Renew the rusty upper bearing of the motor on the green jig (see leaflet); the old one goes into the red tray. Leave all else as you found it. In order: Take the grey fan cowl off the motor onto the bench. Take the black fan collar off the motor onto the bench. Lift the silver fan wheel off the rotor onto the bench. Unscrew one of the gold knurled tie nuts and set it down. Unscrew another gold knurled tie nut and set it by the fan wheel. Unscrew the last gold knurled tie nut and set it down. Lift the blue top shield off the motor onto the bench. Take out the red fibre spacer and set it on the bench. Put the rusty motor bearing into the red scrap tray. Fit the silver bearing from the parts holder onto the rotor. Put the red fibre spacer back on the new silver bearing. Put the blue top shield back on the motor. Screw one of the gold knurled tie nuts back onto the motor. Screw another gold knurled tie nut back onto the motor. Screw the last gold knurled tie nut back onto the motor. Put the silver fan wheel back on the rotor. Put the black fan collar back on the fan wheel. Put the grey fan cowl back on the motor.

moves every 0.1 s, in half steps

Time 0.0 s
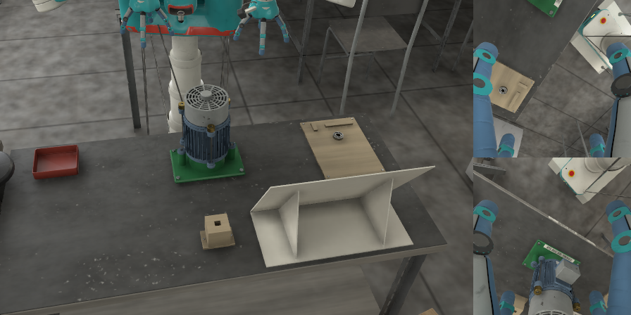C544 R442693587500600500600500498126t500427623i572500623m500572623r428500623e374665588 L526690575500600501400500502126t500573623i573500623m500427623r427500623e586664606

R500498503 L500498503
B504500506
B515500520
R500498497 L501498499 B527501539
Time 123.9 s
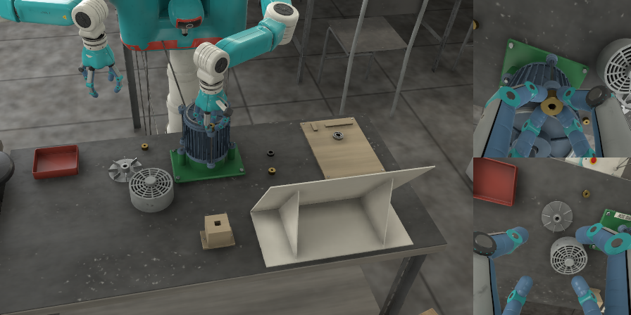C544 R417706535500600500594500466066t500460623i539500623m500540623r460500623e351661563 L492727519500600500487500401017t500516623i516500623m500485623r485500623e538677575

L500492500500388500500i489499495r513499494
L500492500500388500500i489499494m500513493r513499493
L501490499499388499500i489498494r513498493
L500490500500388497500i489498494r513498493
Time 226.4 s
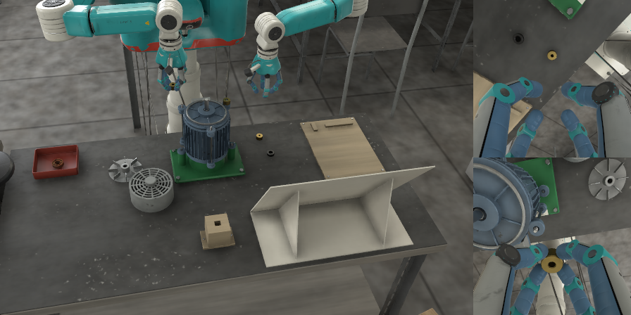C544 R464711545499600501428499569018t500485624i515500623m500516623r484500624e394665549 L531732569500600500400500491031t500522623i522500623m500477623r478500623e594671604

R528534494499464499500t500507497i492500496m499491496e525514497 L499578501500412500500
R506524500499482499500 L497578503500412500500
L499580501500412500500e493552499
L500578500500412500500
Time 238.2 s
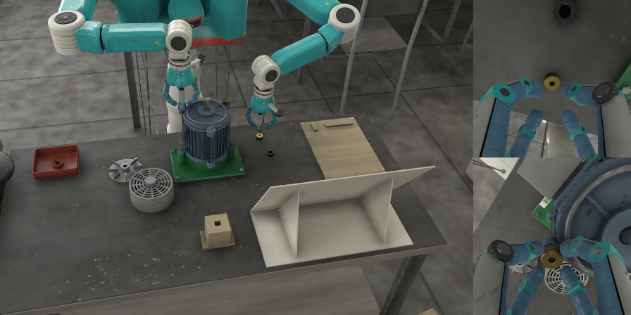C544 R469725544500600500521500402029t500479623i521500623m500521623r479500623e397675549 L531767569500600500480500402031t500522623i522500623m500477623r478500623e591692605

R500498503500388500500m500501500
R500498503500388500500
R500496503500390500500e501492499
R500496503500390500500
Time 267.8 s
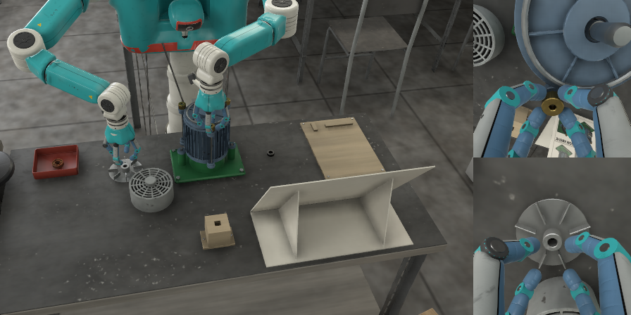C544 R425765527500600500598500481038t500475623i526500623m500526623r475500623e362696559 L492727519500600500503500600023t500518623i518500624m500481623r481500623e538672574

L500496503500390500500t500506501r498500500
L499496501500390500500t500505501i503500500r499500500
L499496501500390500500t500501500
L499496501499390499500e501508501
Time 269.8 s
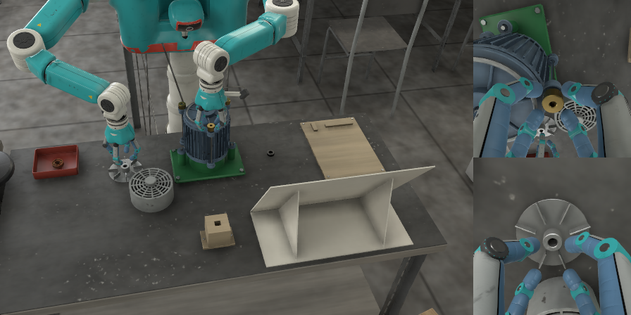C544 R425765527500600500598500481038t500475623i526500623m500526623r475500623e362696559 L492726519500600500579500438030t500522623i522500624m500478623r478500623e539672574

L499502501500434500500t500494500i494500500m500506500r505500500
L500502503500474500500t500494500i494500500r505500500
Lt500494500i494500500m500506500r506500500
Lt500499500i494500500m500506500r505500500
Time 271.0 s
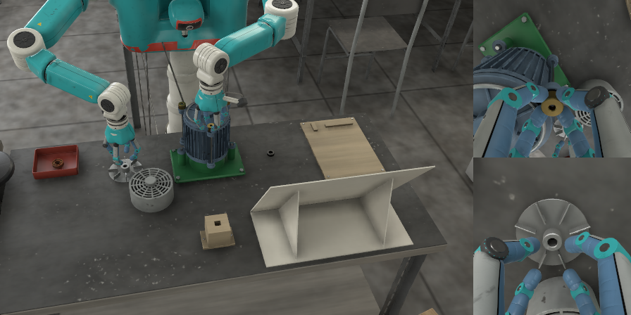C544 R425765527500600500598500481038t500475623i526500623m500526623r475500623e362695560 L492727519500600500534500406016t500515623i515500623m500485623r485500623e538673574

L499496501499612501500t500483491i476500486r522500487
L499496501499612501500i476500485r522500486
L499496501500612500500t500482490i475500484m500525484r524500485
L499496501500612500500i474500484
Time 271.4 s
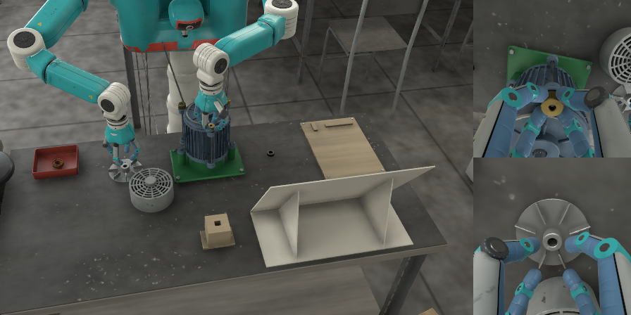C544 R425765527500600500598500481038t500475623i526500623m500526623r475500623e362695560 L492727518500600500454500411016t500515623i515500623m500485623r485500623e538673574

L499496501499612501500
L500496503499612501500
L499496504500612500500
L497496503500612500500
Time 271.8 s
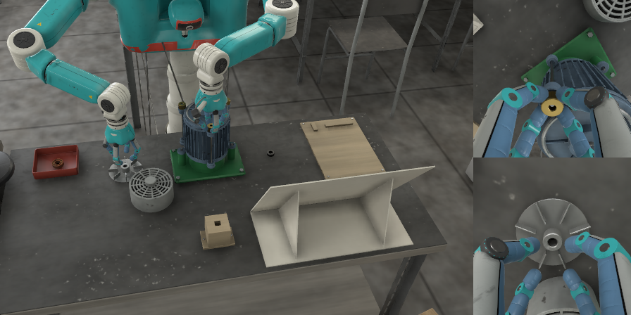C544 R425765527500600500598500481038t500475623i526500623m500526623r475500623e362695560 L492727518500600500403500474016t500515623i515500623m500485623r485500623e539672574

L499496501500614500500
L500496503500614500500
L499496504500612500500
L500496503500612500500
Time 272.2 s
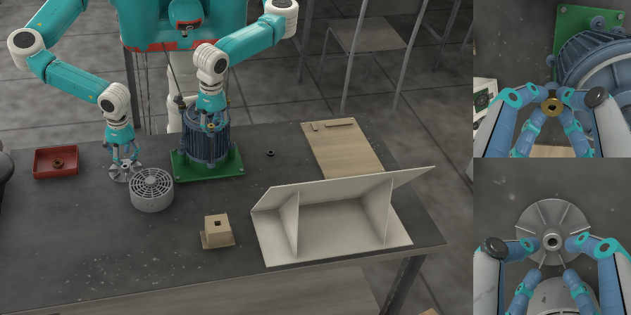C544 R425765527500600500598500481038t500475623i526500623m500526623r475500623e362695560 L492727518500600500416500555016t500515623i514500623m500485623r485500623e538672574

L500496503500612500500
L500496503500612500500
L500496503500612500500
L500496503500612500500
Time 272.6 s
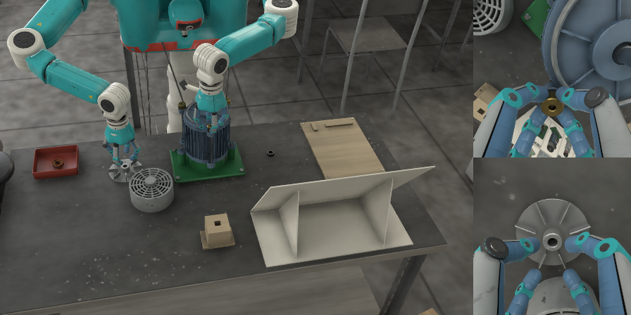C544 R425765527500600500598500481038t500475623i526500623m500526623r475500623e362695560 L492727518500600500484500599016t500515623i514500623m500485623r485500623e538672574

L500496503500604500500t500486493i480500489m500520489r519500489
L500494503500566500500t500495498i493500497m500507497r507500497
L500494503500516500500t500501500i501500500m500499500r499500500
L500492503500456500500t500502500i502500500m500498500r498500500
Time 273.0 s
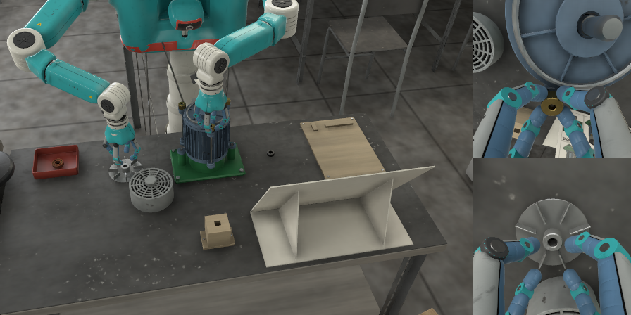C544 R425765527500600500598500481038t500475623i526500623m500526623r475500623e362695560 L492727519500600500517500599019t500516623i516500624m500484624r484500623e538672574

L500492503500412500500t500503500i503500500m500497500r497500500
L499494501500392500500t500504499i503500499m500497499r496500499
L499494501500388500500t500505499i505500499m500495499r495500499
L499496501500388500500t500504500r497500500e501506501
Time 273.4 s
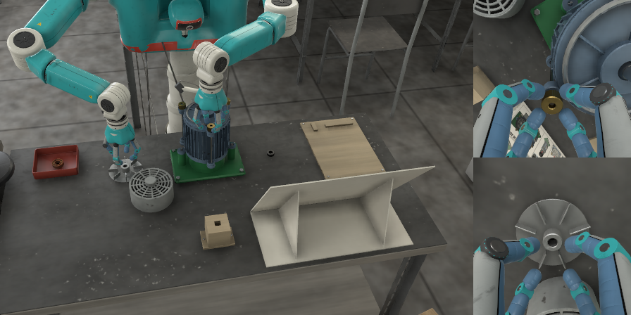C544 R425765527500600500598500481038t500475623i526500623m500526623r475500623e362695560 L492726519500600500442500581027t500520623i520500623m500480623r480500622e538671574

L500496503500388500500i503500500m500497500
L500498503500388500500r499500501
L500496503500388500500
L500498503500388500500
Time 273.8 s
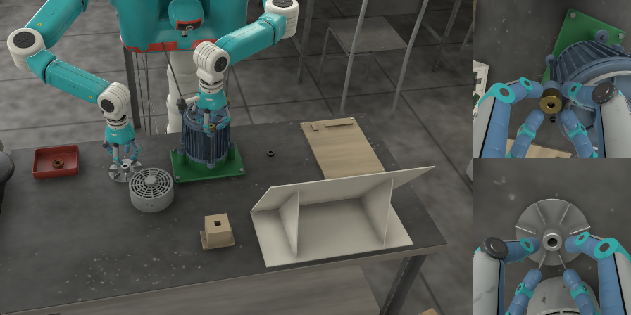C544 R425765527500600500598500481038t500475623i526500623m500526623r475500623e362695560 L492726519500600500401500512031t500522623i522500623m500478623r478500623e539672574

L501498501500388500500
L500496500500390500500
L499496501500390500500
L499498501501388499500
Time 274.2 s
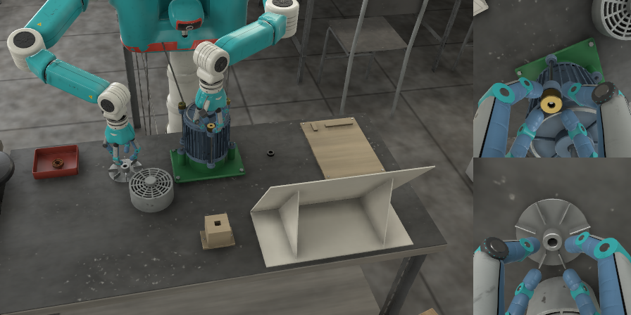C544 R425765527500600500598500481038t500475623i526500623m500526623r475500623e362695560 L492726519500600500424500435031t500522623i522500623m500478623r478500623e539672574

L500498503501388499500
L500496503500388500500
L500496503499388499500
L500496503499388499500
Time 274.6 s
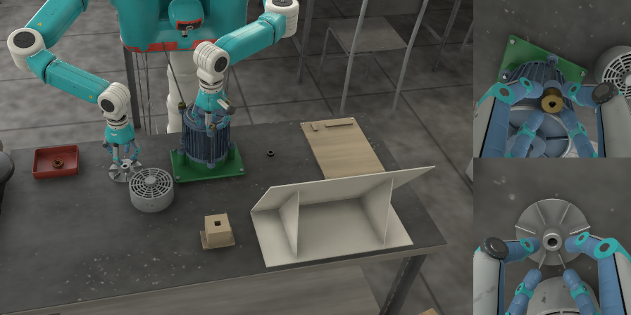C544 R425765527500600500598500481038t500475623i526500623m500526623r475500623e362695560 L492726519500600500497500400031t500522623i522500623m500478623r478500623e539672574

L499498501500388500500e501508501
L500498500500388500500
L501498501500388500500
L500496503500390500500
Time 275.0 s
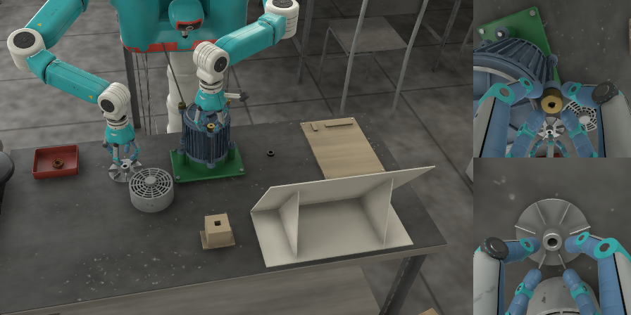C544 R425765527500600500598500481038t500475623i526500623m500526623r475500623e362695559 L492726519500600499572499430031t500522623i522500623m500478623r478500623e539672574

L500498503500396500500t500496500i496500500m500503500r505500500
L499502501500432500500t500495500m500504500
L499502501500474500500t500495500i495500500m500504500r506500500
Lt500495500i495500500m500504500r506500500
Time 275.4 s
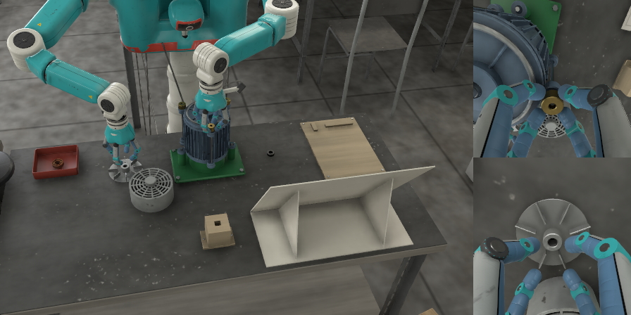C544 R425765527500600500598500481038t500475623i526500623m500526623r475500623e362695560 L492727519500600500593500464023t500517623i518500623m500481623r483500624e538673574

L500498503t500495500i495500500m500504500r506500500
Lt500500499i495500500m500504500r501500499
Lt500501499i500500499m500505500
L500498503500508500500t500494497i493500497m500505498r509500496
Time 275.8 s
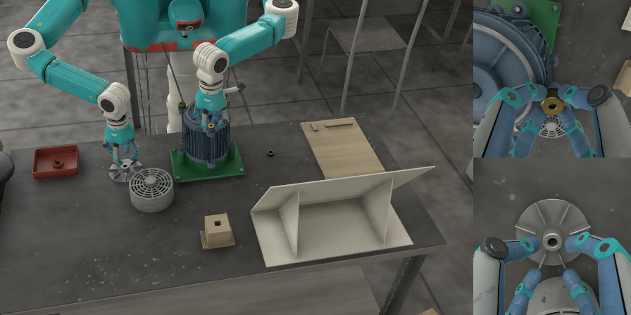C544 R425765527500600500598500481038t500475623i526500623m500526623r475500623e362695560 L492727519500600500593500463020t500518623i516500624m500484624r483500624e539673574

L499498501500546500500t500486495i485500492m500513493r518500492
L500498503500588500500t500484493i481500490m500517490r522500489
L500498503500608500500i481500490
L500498503500612500500t500485492i480500489m500518490r522500488
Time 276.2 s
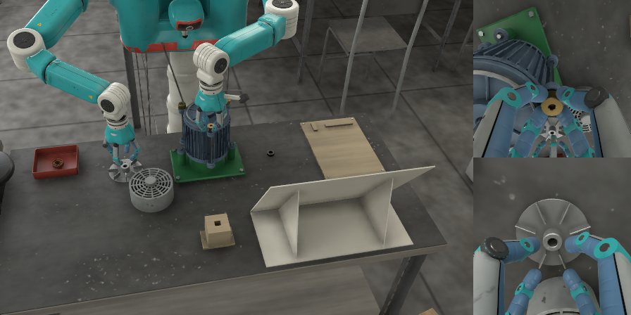C544 R425765527500600500598500481038t500475623i526500623m500526623r475500623e362695560 L492727519500600500553500415016t500515623i515500623m500485623r485500623e539673574

L500496503500612500500t500484491i478500487m500520488r524500486
L500496503500612500500t500483490i477500486m500521487r525500485
L500498503500612500500t500481489i475500484m500523485r527500483
L500496503500612500500
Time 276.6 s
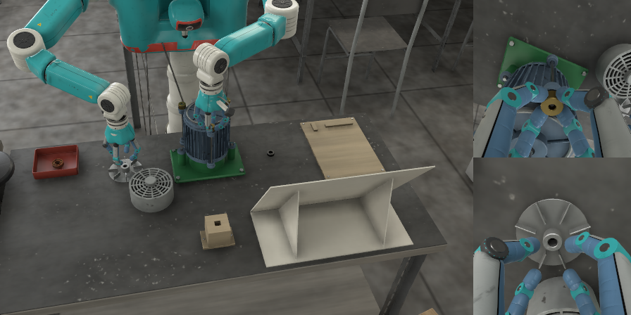C544 R425765527500600500598500481038t500475623i526500623m500526623r475500623e362695560 L492727519500600500473500404016t500515623i515500623m500485622r486500623e538672574

L500496503500612500500
L499496501500612500500
L500496503500612500500
L500496503499612501500t500487493i482501490m500516491r519501489
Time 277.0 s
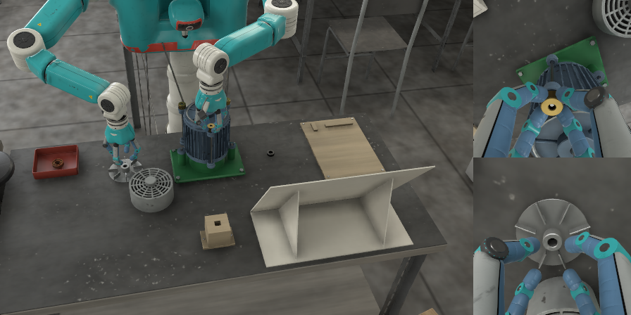C544 R425765527500600500598500481038t500475623i526500623m500526623r475500623e362695560 L492727519500600500416500446016t500515623i515500623m500485622r486500623e538672574

L499496501499612501500i481501490r519501489
L499496501500612500500i481501490r519501489
L499496501500614500500i481501490m500517490r520501489
L499498501500614500500
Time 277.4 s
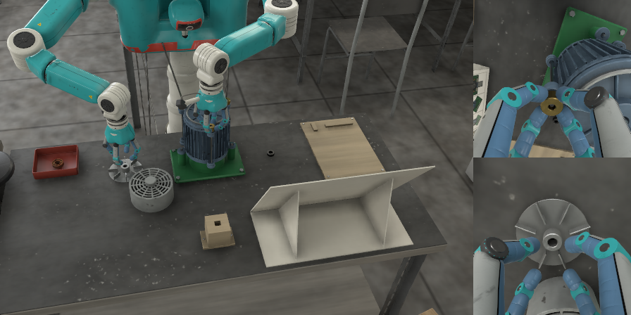C544 R425765527500600500598500481038t500475623i526500623m500526623r475500623e362695560 L492727519500600500407500536016t500515623i515500623m500485623r485500623e538672574

L499496501500612500500t500486492i480501488m500518489r521501488
L499496501500612500500t500485492i479501488m500519489r522501487
L499496501499612501500i479501488r522501487
L500496503499612501500t500484491i478501487m500520488r523501486
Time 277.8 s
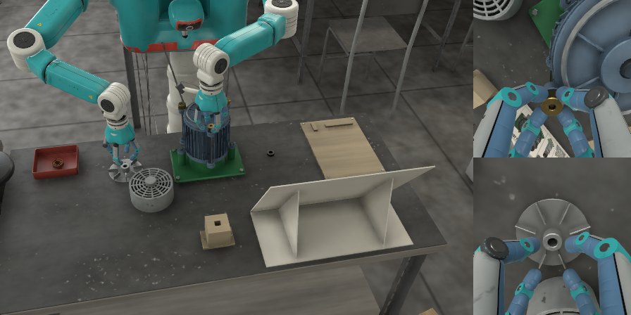C544 R425765527500600500598500481038t500475623i526500623m500526623r475500623e362695560 L492727519500600500464500593016t500515623i515500623m500485622r485500623e538672574

L499496501500612500500t500482490i476501485m500523486r526501484
L499496501500604500500t500486492i480501488m500519489r521501488
L497496503500566500500t500495498i493500497m500507497r507500497
L499494504500516500500t500501500i501500500m500499500r499500500
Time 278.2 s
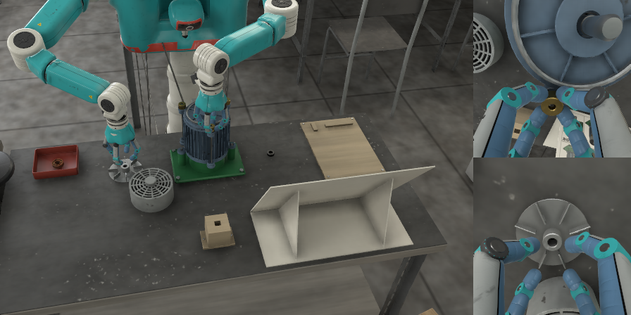C544 R425765527500600500598500481038t500475623i526500623m500526623r475500623e362695560 L492727518500600500522500597017t500515623i515500623m500485623r485500624e538672574

L500494503500456500500t500502500i502500500m500498500r498500500
L500494503500412500500t500503500i503500500m500497500r497500500
L499492501500392500500t500505500i504500500m500496500r496500500
L499494501499388499500t500506500i505500500m500494500r494500499
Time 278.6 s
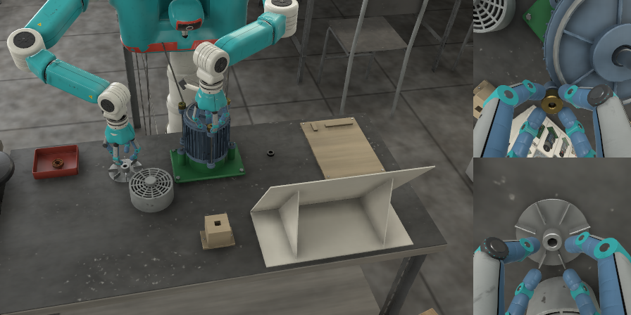C544 R425765527500600500598500481038t500475623i526500623m500526623r475500623e362695560 L492726518500600500460500592025t500519623i519500623m500481623r481500624e538672574

L500496503499388499500i504500500m500496500r496500499e504506501
L500498503500388500500t500502500m500498500
L501498501500388500500
L499496501500388500500
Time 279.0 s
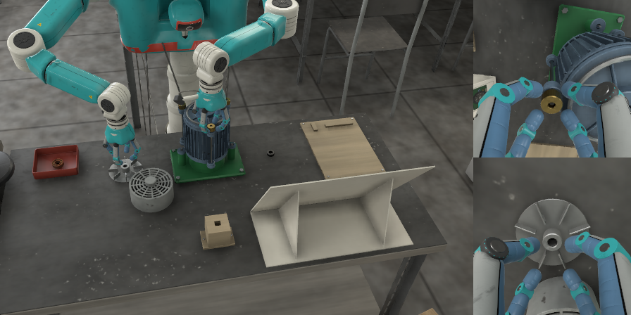C544 R425765527500600500598500481038t500475623i526500623m500526623r475500623e362695559 L492727519500600500405500532031t500522623i522500623m500478623r478500623e538672574

L500496503500388500500
L500496503500388500500
L501498501500390500500
L500498500500390500500
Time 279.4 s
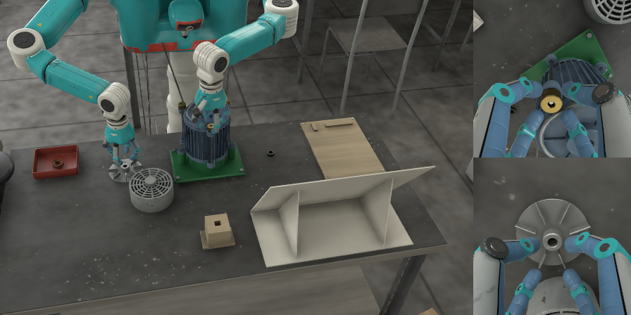C544 R425765527500600500598500481038t500475623i526500623m500526623r475500623e362695559 L492727519500600500412500452031t500522623i522500623m500478623r478500623e538672574

L500498503500388500500
L500496503500388500500
L500496503500388500500
L500496500500388500500
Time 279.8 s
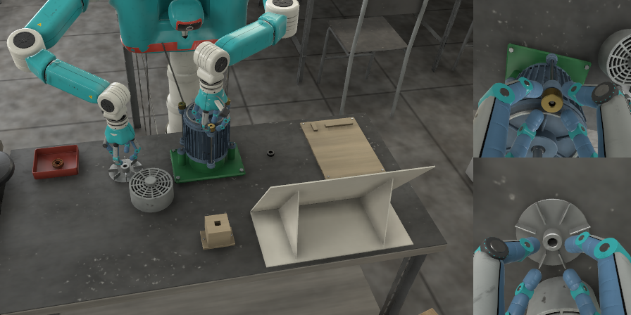C544 R425765527500600500598500481038t500475623i526500623m500526623r475500623e362695559 L492727519500600500476500403031t500522623i522500623m500478623r478500623e539672574

L499498501501388499500
L499498501501388499500
L500496503500388500500
L500496503499388499500e500510500
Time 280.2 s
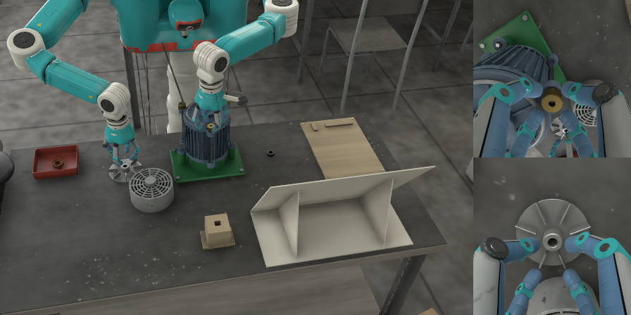C544 R425765527500600500598500481038t500475623i526500623m500526623r475500623e362695559 L492726519500600500556500417031t500522623i522500623m500478623r478500623e539671574

L500498503500388500500
L499500501500396500500t500496500i496500500m500504500r504500500
L499502501500434500500t500495500i495500500m500505500
L499502501500474500500t500495500i495500500r504500500
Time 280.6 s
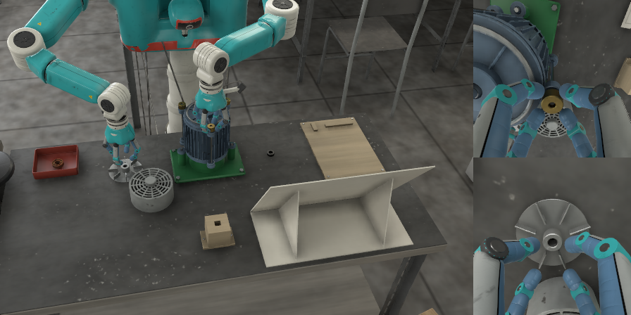C544 R425765527500600500598500481038t500475623i526500623m500526623r475500623e362695560 L492727518500600500593500464024t500518623i519500623m500481623r481500623e538673574

Lt500495500i495500500m500505500r505500500
Lt500495500i495500500m500505500r505500500
Lt500500499i500500499m500505500r505500500
Lt500498499i498500499m500501499r501500499
Lt500491495i488500494m500511494r510500494
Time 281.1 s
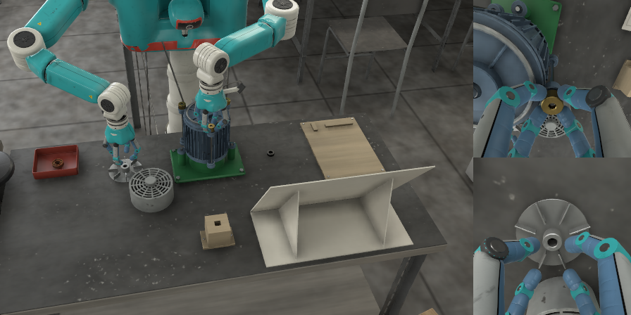C544 R425765527500600500598500481038t500475623i526500623m500526623r475500623e362695560 L492727519500600500593500464020t500517624i517500623m500484624r484500624e538673574

L500498503t500484492i479500489m500518489r518500489
L500496503500508500500i480500490
L500496503500546500500t500486493i482500490m500517491r517500491
L499496501500588500500
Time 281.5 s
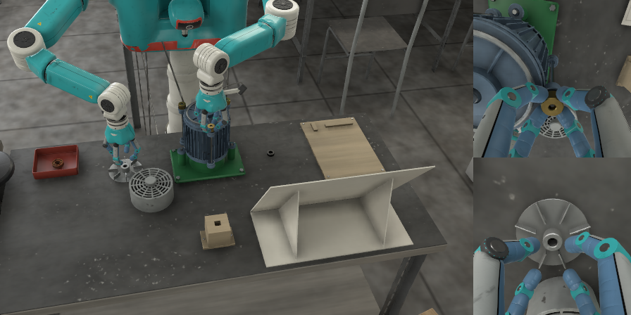C544 R425765527500600500598500481038t500475623i526500623m500526623r475500623e362695560 L492728519500600500587500451016t500515623i515500623m500485622r485500622e538673574

L499496501500608500500i482500490
L500496503500612500500i481500490m500518490r518500491
L500496503499612501500
L499496501499612501500t500486493i480500489m500519490r519500490
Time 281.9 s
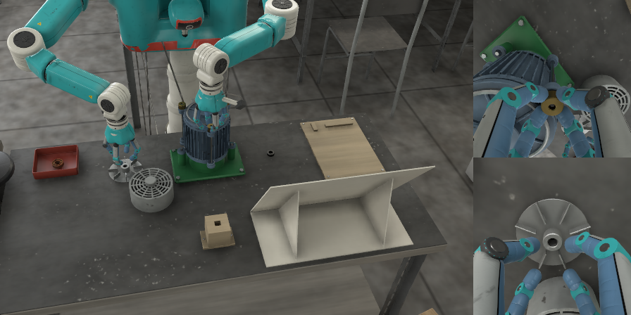C544 R425765527500600500598500481038t500475623i526500623m500526623r475500623e362695560 L492728519500600500525500403016t500515623i515500623m500485622r485500622e538673574

L499496501500612500500t500485492m500519489r519500489
L499496501500612500500i479500488m500520489
L499496501499612501500m500520488r520500488
L500496503499612501500t500484491i477500486m500522487r521500487
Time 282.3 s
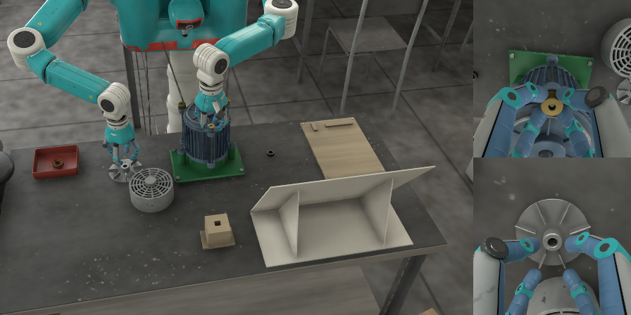C544 R425765527500600500598500481038t500475623i526500623m500526623r475500623e362695560 L492728519500600500454500411016t500515623i515500623m500485623r485500622e538673574

L500496503500612500500t500482490i475500484m500524485r523500485
L499496501500612500500
L499496501500614500500
L500496503499614501500
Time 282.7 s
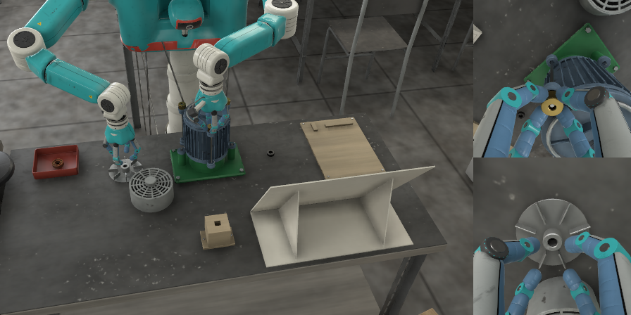C544 R425765527500600500598500481038t500475623i526500623m500526623r475500623e362695560 L492728519500600500401500485016t500515623i515500623m500485622r485500622e538672574

L499496501499612501500
L499496501500612500500
L497496503500612500500
L497496503500612500500
